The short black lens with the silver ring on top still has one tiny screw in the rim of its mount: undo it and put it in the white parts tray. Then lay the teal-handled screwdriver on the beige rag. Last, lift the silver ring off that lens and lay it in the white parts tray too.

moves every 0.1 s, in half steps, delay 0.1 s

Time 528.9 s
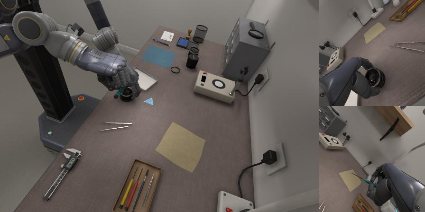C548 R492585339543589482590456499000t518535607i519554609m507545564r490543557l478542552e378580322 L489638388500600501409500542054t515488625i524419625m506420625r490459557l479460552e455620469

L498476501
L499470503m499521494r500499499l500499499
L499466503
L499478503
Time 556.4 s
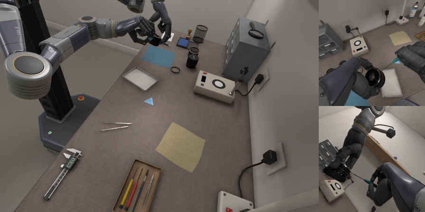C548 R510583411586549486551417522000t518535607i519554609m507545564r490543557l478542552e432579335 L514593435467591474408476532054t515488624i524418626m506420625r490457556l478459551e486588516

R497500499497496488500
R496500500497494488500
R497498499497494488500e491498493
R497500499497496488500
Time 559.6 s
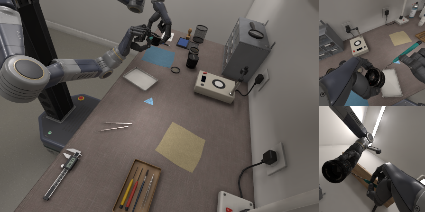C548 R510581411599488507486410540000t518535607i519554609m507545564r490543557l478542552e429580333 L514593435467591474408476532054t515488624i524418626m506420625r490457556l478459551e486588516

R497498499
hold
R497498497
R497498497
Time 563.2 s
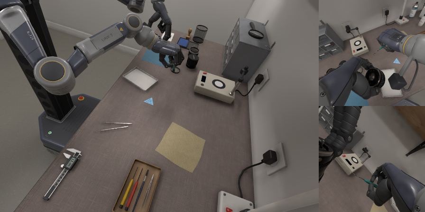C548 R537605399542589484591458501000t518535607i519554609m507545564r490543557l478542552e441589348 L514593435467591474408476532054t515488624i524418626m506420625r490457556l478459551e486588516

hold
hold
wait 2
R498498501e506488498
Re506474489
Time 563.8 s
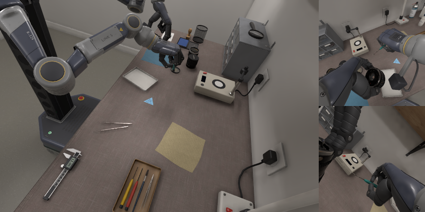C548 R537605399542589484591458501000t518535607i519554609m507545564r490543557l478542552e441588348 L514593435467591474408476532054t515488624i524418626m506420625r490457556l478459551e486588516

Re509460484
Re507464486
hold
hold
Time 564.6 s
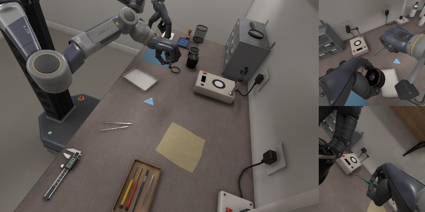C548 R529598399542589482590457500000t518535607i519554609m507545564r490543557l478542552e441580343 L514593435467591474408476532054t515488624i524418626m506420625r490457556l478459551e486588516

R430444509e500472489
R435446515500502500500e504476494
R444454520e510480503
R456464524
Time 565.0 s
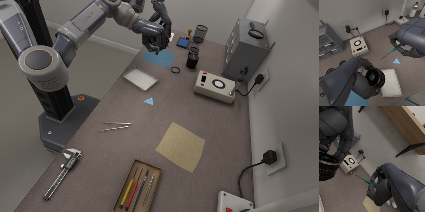C548 R516587402543589481590456499000t518535607i519554609m507545564r490543557l478542552e441575341 L514593435467591474408476532054t515488624i524418626m506420625r490457556l478459551e486588516

R467476524
R475484523
R482488520
R487492516
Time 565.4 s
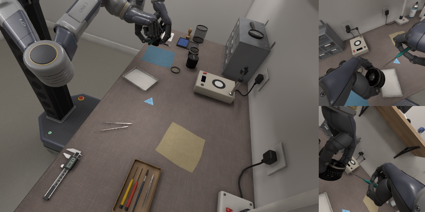C548 R510583407542589481590457499000t518535607i519554609m507545564r490543557l478542552e444573344 L514593435467591474408476532054t515488624i524418626m506420625r490457556l478459551e486588516

R492498512
R497502510
R500502506
R500500504
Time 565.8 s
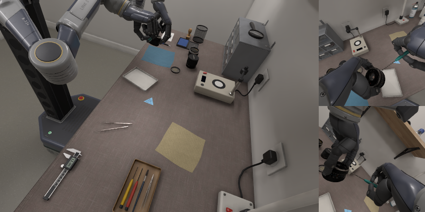C548 R510583409542589481590457499000t518535607i519554609m507545564r490543557l478542552e446573346 L514593435467591474408476532054t515488624i524418626m506420625r490457556l478459551e486588516

R497500503
R497500503
hold
hold
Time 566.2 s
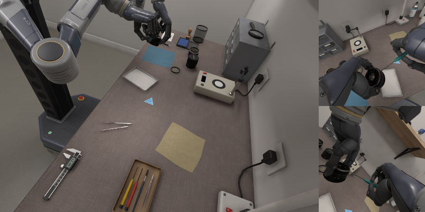C548 R510583410542589481590457499000t518535607i519554609m507545564r490543557l478542552e446573346 L514593435467591474408476532054t515488624i524418626m506420625r490457556l478459551e486588516

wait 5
R497500499
R497502499
R498502501
hold
R498500501
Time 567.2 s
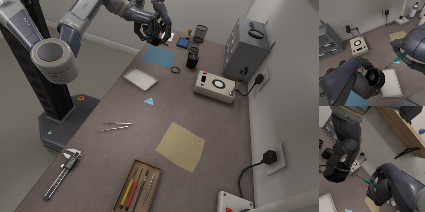C548 R510584410542589481590457499000t518535607i519554609m507545564r490543557l478542552e446574346 L514593435467591474408476532054t515488624i524418626m506420625r490457556l478459551e486588516

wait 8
R496498501
hold
hold
R498500501
hold
hold
hold
R496498501
hold
hold
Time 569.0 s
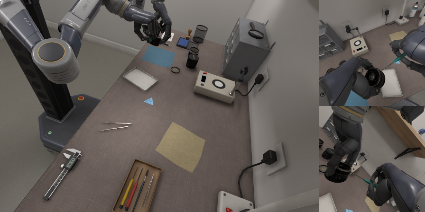C548 R510584410542589481590457499000t518535607i519554609m507545564r490543557l478542552e446574347 L514593435467591474408476532054t515488624i524418626m506420625r490457556l478459551e486588516

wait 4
R498500501
hold
hold
hold
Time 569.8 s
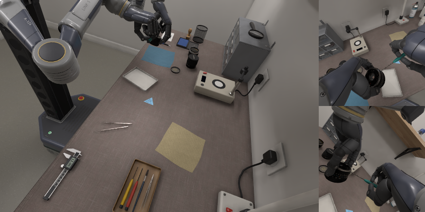C548 R510584410542589481590457499000t518535607i519554609m507545564r490543557l478542552e447574347 L514593435467591474408476532054t515488624i524418626m506420625r490457556l478459551e486588516

hold
hold
hold
hold
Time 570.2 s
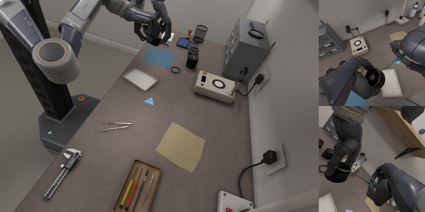C548 R510584410542589481590457499000t518535607i519554609m507545564r490543557l478542552e447574347 L514593435467591474408476532054t514488624i524419626m506420625r490457556l478459551e486588516

hold
hold
R498498501
hold
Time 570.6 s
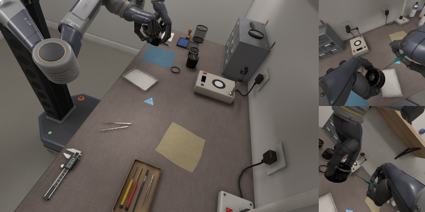C548 R510584410542589481590457499000t518535607i519554609m507545564r490543557l478542552e447574347 L514593435467591474408476532054t514488624i524419626m506420625r490457556l478459551e486588516

hold
hold
hold
hold
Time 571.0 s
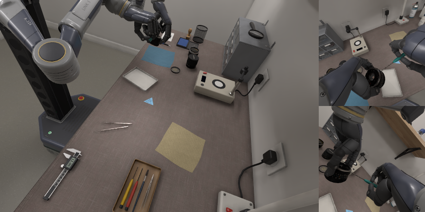C548 R510584410542589481590457499000t518535607i519554609m507545564r490543557l478542552e447574347 L514593435467591474408476532054t514488624i524419626m506420625r490457556l478459551e486588516

hold
hold
hold
hold
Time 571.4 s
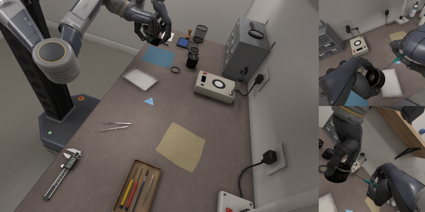C548 R510584410542589481590457499000t518535607i519554609m507545564r490543557l478542552e447574347 L514593435467591474408476532054t514488624i524419626m506420625r490457556l478459551e486588516

Lt505458487
hold
hold
R498500501498498494500
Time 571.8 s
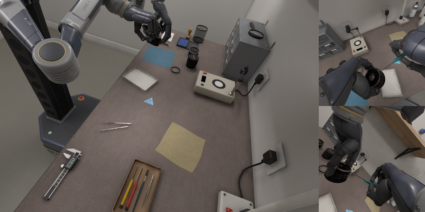C548 R510584410542589481590457499000t518535607i519554609m507545564r490543557l478542552e447574347 L514593435467591474408476532054t514488624i524419626m506420625r490457556l478459551e486588516

R496500501497496488500e492500490
R496500501497496488500
R496498501497496488500
R496500501497496486500
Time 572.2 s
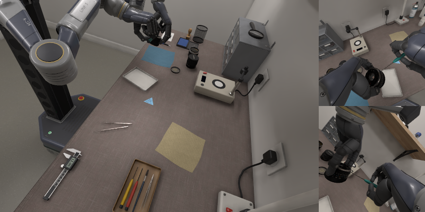C548 R510584410549585481587450502000t518535607i519554609m507545564r490543557l478542552e445574345 L514593435467591474408476532054t514488624i524419626m506420625r490457556l478459551e486588516

R496500501497494486500
R498500501497494488500
R498498501497496488500
R496500501497496488500
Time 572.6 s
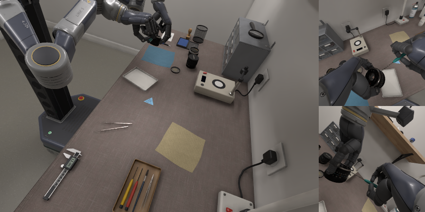C548 R510584410558579481581442506000t518535607i519554609m507545564r490543557l478542552e442576343 L514593435467591474408476532054t514488624i524419626m506420625r490457556l478459551e486588516

R496500501497494486500
R497500499497494486500
R496500500497496488500
R496500500497496488500
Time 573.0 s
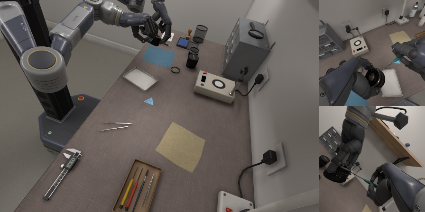C548 R510584410566573482575435510000t518535607i519554609m507545564r490543557l478542552e439578341 L514593435467591474408476532054t514488624i524419626m506420625r490457556l478459551e486588516

R498498501497496486500e490500491
R498500501497496486500
R498500501497496488500
R496500501497494488500 Lt506458487
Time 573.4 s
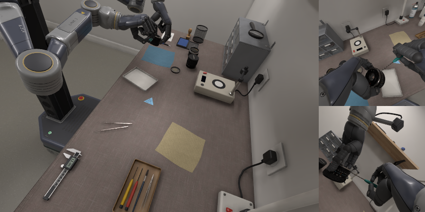C548 R511584410573566483568428514000t518535607i519554609m507545564r490543557l478542552e437579339 L514593435467591474408476532054t514488624i524419626m506420625r490457556l478459551e486588516

R496500501497494488500
R497500499497496488500
R498498501497496488500
R498500501497498493500
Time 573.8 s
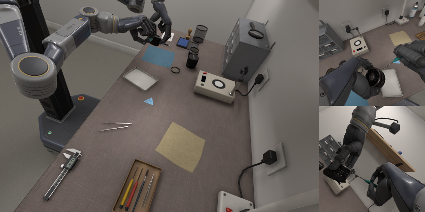C548 R511583411580559484561423518000t518535607i519554609m507545564r490543557l478542552e434581337 L514593435467591474408476532054t516488624i524418626m506420625r490457556l478459551e486588516

hold
hold
hold
hold
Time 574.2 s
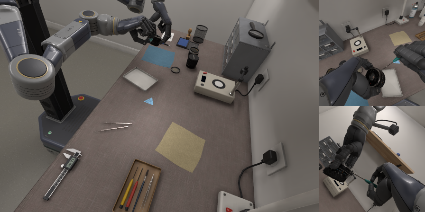C548 R511583411581557484559421519000t518535607i519554609m507545564r490543557l478542552e434581337 L514593435467591474408476532054t516488624i524418626m506420625r490457556l478459551e486588516

R496498500
hold
R497498499
R499498496
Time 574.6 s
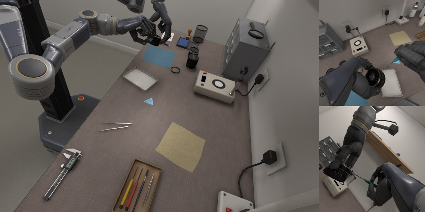C548 R511583410581557484559421519000t518535607i519554609m507545564r490543557l478542552e433581337 L514593435467591474408476532054t516488624i524418626m506420625r490457556l478459551e486588516

R498496494
R496496495 Lt502458487
R495496493
R497496493
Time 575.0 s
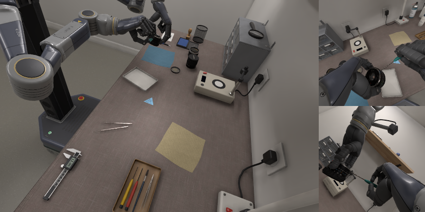C548 R510583410581557484559421519000t518535607i519554609m507545564r490543557l478542552e432581336 L514593435467591474408476532054t517488624i524418626m506420625r490457556l478459551e486588516

R497496493501502504500
R499496496503502512500
R501496497505504517500e514480503
R500496496506506521500
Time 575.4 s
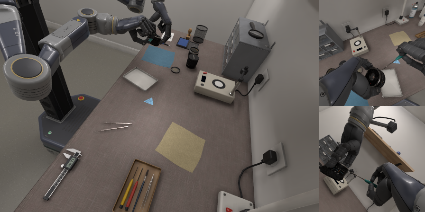C548 R510583408577562484564425517000t518535607i519554609m507545564r490543557l478542552e434578336 L514593435467591474408476532054t516488624i524418626m506420625r490457556l478459551e486588516

R501498493505508524500
R501498493504508526500
R502496495507508527500
R500496496507508527500e522476511
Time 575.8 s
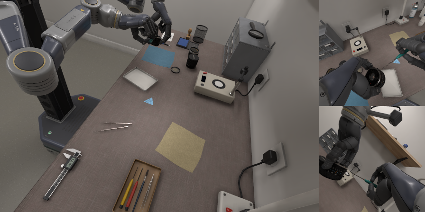C548 R511583407563576483578438510000t518535607i519554609m507545564r490543557l478542552e438574338 L514593435467591474408476532054t516488624i524418626m506420625r490457556l478459551e486588516

R500498494506508526500
R500496496505506524500
R500496496506506519500 Lt501458487m500521494
R502500495503504514500
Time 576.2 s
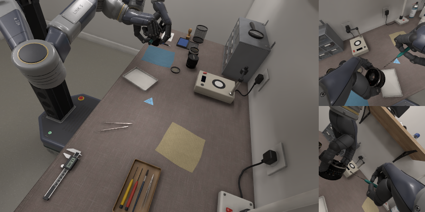C548 R511583406546587484588454503000t518535607i519554609m507545564r490543557l478542552e441571340 L514593435467591474408476532054t516488624i524418626m506420625r490457556l478459551e486588516

R513512490
R529524482501500502500
R544538476e490514496
R553548477e490518497
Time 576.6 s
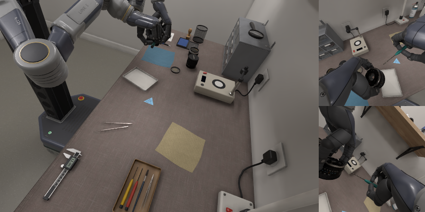C548 R516587403542590485591458502000t518535607i519554609m507545564r490543557l478542552e440572339 L514593435467591474408476532054t513488624i524419626m506420625r490457556l478459551e486588516

R556552484e498522505
R555550491
R548542496
R539532500
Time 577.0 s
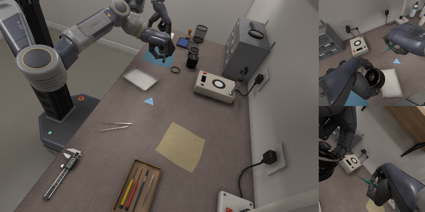C548 R528598400541590484591458502000t518535607i519554609m507545564r490543557l478542552e441577342 L514593435467591474408476532054t513488624i524419626m506420625r490457556l478459551e486588516

R530522499 Lt505458487
R523516499
R518512497
R513510499
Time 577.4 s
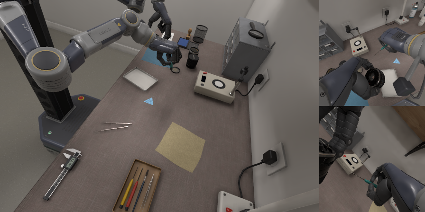C548 R535604399542590484591458502000t518535607i519554609m507545564r490543557l478542552e442579344 L514593435467591474408476532054t514488624i524419626m506420625r490457556l478459551e486588516

R506504500
hold
hold
hold
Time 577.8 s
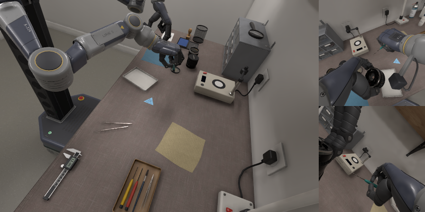C548 R537605399542589485591458502000t518535607i519554609m507545564r490543557l478542552e443579345 L514593435467591474408476532054t514488624i524419626m506420625r490457556l478459551e486588516

hold
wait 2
R482514492e487506490 Lt506458487
R467532483e475514482
R458540482498502505500
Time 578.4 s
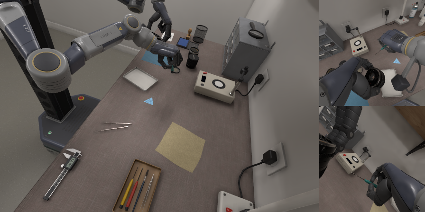C548 R534608397542589484591458502000t518535607i519554609m507545564r490543557l478542552e440581342 L514593435467591474408476532054t516488624i524418626m506420625r490457556l478459551e486588516

R454538488496504510500
R452536498492506518500
R452536504488506524500
R452534509487508527500
